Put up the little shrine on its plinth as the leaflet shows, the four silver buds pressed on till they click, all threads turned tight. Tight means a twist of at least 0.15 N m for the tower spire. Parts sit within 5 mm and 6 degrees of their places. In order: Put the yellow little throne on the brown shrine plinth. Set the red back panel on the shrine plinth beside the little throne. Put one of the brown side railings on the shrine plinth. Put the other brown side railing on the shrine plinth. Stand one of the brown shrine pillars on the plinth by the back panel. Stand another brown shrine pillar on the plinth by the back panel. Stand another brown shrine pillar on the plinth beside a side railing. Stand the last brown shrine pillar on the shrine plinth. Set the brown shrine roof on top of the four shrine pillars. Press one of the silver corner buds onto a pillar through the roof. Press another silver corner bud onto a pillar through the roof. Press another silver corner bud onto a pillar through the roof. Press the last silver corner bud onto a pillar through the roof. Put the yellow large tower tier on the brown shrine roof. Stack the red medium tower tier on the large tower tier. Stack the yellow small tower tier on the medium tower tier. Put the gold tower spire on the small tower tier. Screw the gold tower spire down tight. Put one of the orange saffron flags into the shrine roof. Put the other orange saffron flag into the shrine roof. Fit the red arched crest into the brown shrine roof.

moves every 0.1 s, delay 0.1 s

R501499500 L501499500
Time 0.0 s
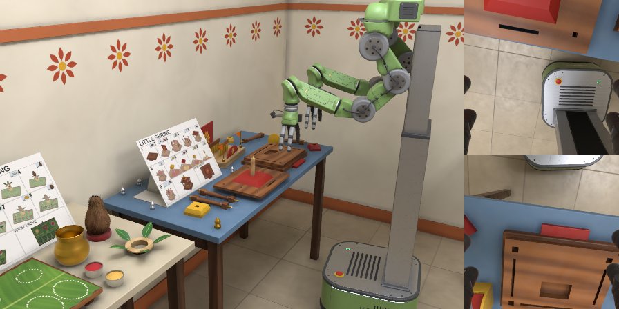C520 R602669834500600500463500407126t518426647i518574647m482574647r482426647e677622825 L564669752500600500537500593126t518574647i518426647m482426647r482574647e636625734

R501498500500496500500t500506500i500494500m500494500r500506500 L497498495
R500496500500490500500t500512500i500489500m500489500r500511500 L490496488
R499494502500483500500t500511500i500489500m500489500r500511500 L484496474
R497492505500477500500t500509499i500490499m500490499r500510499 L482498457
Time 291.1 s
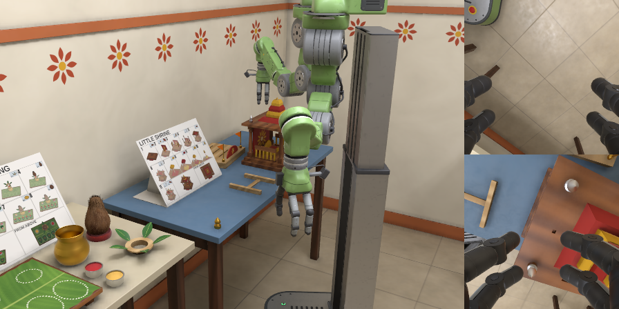C520 R535636811501600504508496600038t519473646i518526646m482526646r482473646e562603746 L542645526500600499524499403092t519554647i518446647m482446646r482554647e564604597

R468518452498486500500
R467519452498486501500
R467519452499486501500
R468519452499485500500
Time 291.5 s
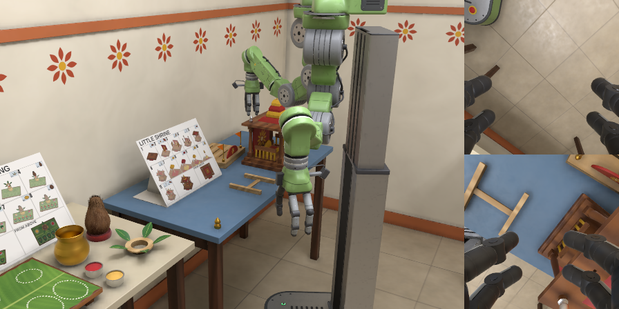C520 R521644790500600503486497599041t519472647i518528646m482528646r482472646e563610732 L542645526500600500524499403092t519554647i518446647m482446646r482554647e564604597

R468519452499485500500
R468519451499485501500
R469519451498484501500
R469520451498483500500
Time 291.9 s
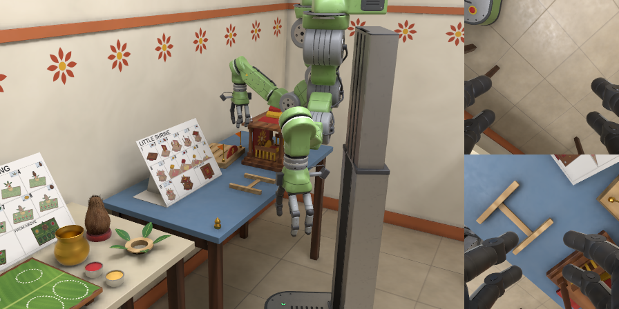C520 R507652769500600503464497593041t519471647i518528646m482528646r482472646e564616724 L542645526500600500524500403092t519554647i518446647m482446646r482554647e564604597

R469519451499483501500
R471519450499482501500
R472519450499481501500
R474518449499480501500
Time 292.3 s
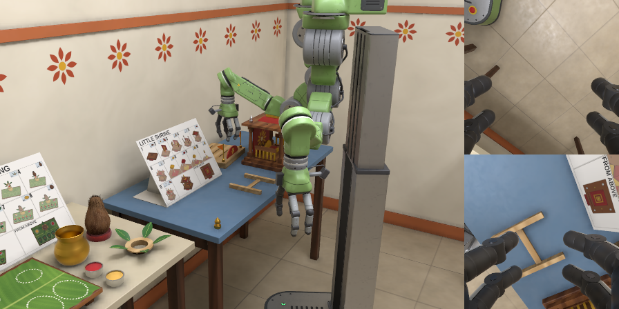C520 R494660747500600503441498581041t519472647i518528646m482528646r482472646e563622720 L542645526500600500524500403092t519554647i518446647m482446646r482554647e564604597

R476518447499478501500
R479519447499476501500
R482520446498475501500
R486521445498474500500
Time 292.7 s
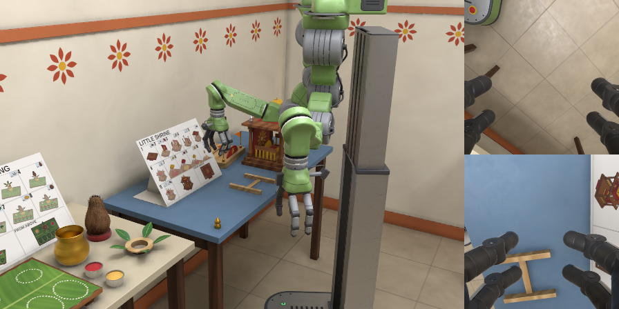C520 R484669724500600502417498556041t519472647i518528646m482528646r482472646e560624717 L541645526500600500524500403092t519554647i518446647m482446646r482554647e564604597

R491521444499473500500
R496522444499472501500
R500523444498472501500
R502525444498473501500
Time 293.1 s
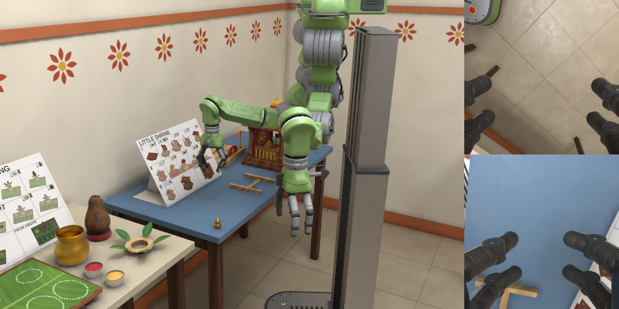C520 R481679699500600502402499519041t519472647i518528646m482528646r482472646e557626712 L541645526500600500524500403092t519554647i518446647m482446646r482554647e564604597

R504526446499473500500
R506528447499472500500
R506530448498472500500
R506531453498472501500
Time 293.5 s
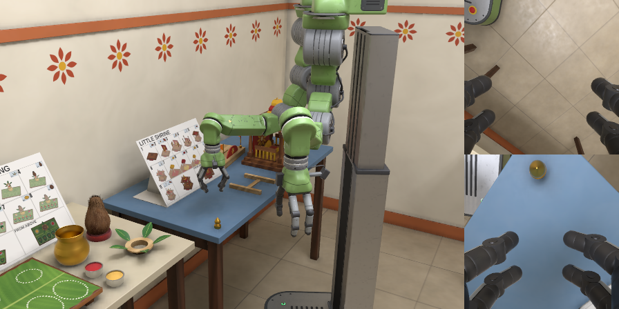C520 R483691676500600502403501477041t519472647i518528646m482528646r482472646e554626707 L542645526500600500524500403092t519554647i518446647m482446646r482554647e564604597

R505529461498472501500
R504523475499476500500
R502516487499481500500
R501508495498489501500
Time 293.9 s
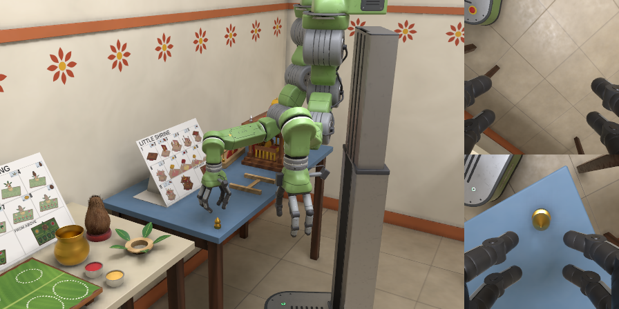C520 R485702661500600501418501443041t519472647i518528646m482528646r482472646e550625700 L541645526500600500524500403092t519554647i518446647m482446646r482554647e564604597

hold
R501500501
hold
R501501501
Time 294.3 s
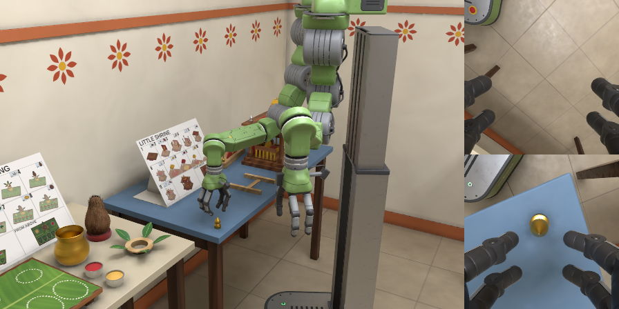C520 R485703661499600500422499438041t519472647i518528646m482528646r482472646e550625700 L542645526500600500524500403092t519554647i518446647m482446646r482554647e564604597

R501509502
R500518504500500499500
R500522504
R501522502
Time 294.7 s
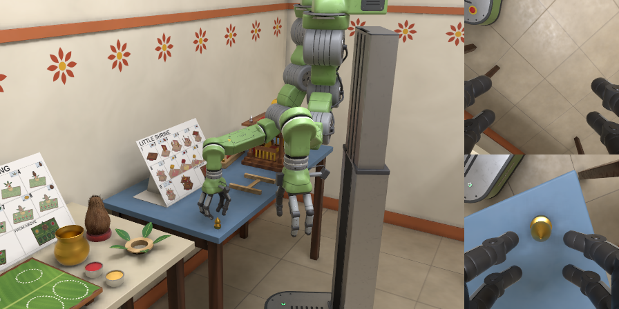C520 R485709661501600500422501438041t519472647i518528646m482528646r482472646e548624699 L542645526500600500524500403092t519554647i518446647m482446646r482554647e564604597

R501519501
R501513500500500501500
R501506501
hold
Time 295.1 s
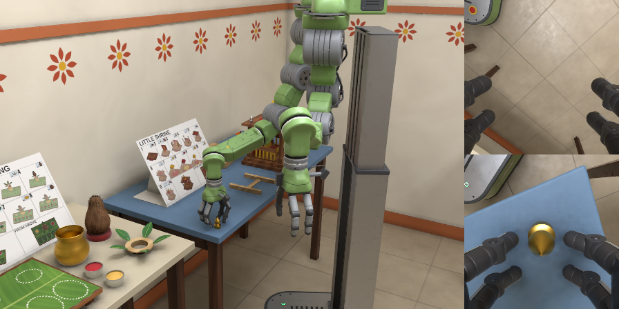C520 R485717662500600500422501438041t519472647i518528646m482528646r482472646e546624698 L541645526500600500524500403092t519554647i518446647m482446646r482554647e564604597

hold
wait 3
R501500501
hold
hold
